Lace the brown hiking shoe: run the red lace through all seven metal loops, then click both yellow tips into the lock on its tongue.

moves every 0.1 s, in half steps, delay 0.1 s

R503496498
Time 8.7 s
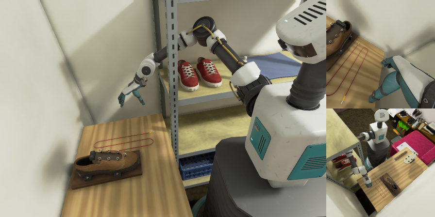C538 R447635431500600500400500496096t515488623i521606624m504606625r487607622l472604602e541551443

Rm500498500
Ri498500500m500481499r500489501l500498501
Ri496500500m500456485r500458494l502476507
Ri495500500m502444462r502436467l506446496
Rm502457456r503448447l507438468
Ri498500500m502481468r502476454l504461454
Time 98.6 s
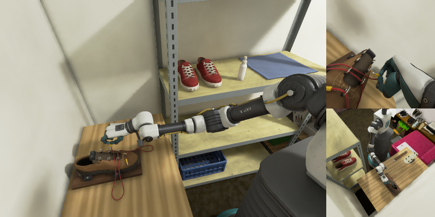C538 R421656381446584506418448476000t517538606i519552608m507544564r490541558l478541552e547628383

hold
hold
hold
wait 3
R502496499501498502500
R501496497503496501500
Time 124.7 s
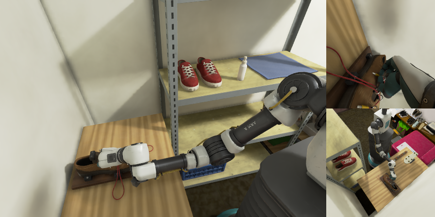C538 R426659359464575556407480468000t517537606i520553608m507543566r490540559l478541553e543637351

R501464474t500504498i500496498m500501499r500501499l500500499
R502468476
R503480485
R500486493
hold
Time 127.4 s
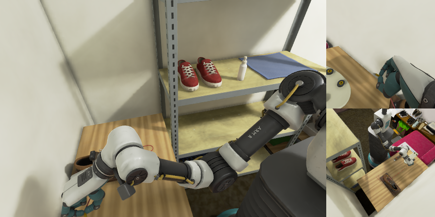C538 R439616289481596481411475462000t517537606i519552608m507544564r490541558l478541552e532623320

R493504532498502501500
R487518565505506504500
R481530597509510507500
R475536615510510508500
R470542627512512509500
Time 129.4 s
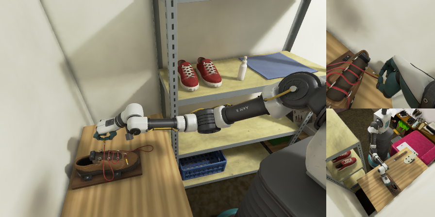C538 R416650382459591511410462478000t517537606i519552608m507544564r490541558l478541552e537623377

R487508478
R490502476
R496500481
R498496489
hold
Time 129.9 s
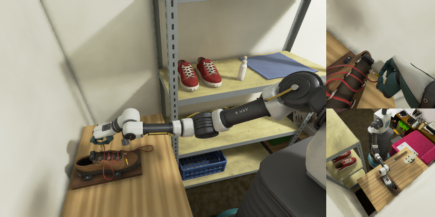C538 R412653378459590511410462479000t517537606i519552608m507544564r490541558l478541552e533623371

hold
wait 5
R505494497
hold
hold
hold
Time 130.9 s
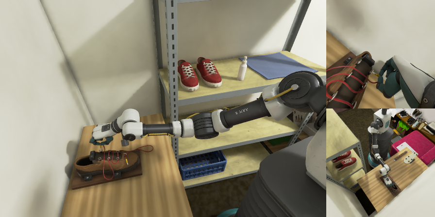C538 R412653378459590512410462479000t517537606i519552608m507544564r490541558l478541552e533623371

R503496498505502501500
R502496496509504504500
R503496494514506504500
R504496491516506504500
R505496485
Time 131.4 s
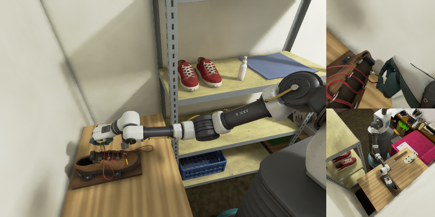C538 R412652377458589519410462479000t517537606i519552608m507544564r490541558l478541552e534624369

R508498482505502501500
R509498481
R508502479
R506500483
R505498488
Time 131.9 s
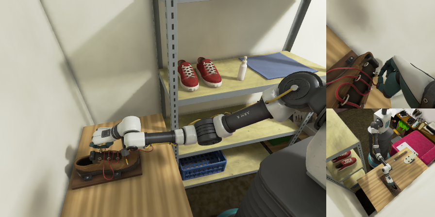C538 R413653373458588523410462479000t517537606i519552608m507544564r490541558l478541552e535627366

hold
hold
hold
Rt500502499i500498499
Rt500499500i500499500
Rt500498500i500502500
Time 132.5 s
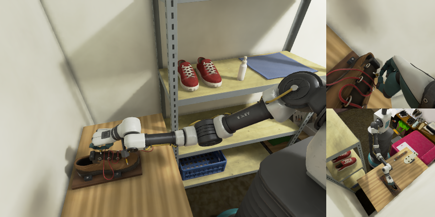C538 R414654372458588523410462479000t517537606i519552608m507544564r490541558l478541552e535627365

Rt500496500i499505500
Rt500495500i499505500
Rt500498500i499506500m500500502r500500502l500500501
Rm500499505r500499504l501498503
Rt501501500m500499507
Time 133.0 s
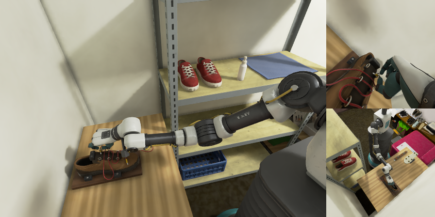C538 R414654372458588523410462479003t517533606i518559608m507544565r490541559l478541553e535627365

R503492498m500500506l501498503
R504486500m500500505r500500502l500499503
R504480500496500505500m500500502l500500502
R504478500489498509500m500500502r500500502l500500502
R507482496481498516500r500500502
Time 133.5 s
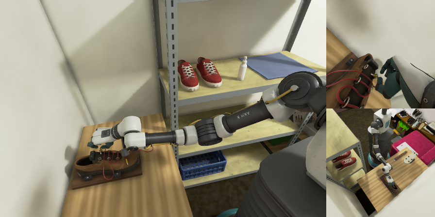C538 R414651372456587521411460480003t518534606i518560608m507543573r491540563l479539557e536627366

R508486493476498519500l500500502
R508492490476498519500r499500502
R505492493481498516500
R504496495490498511500
Rr500500501
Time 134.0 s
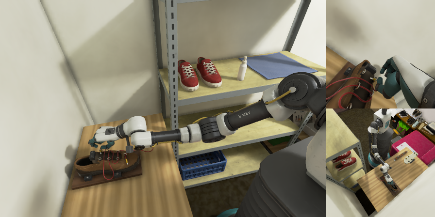C538 R414649370444583506418445486003t518534606i518560608m507543574r490540566l478539559e541629371

hold
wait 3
R503494498497502499500
R503494498496504500500
R503500494493508500500
R506510490488510500500
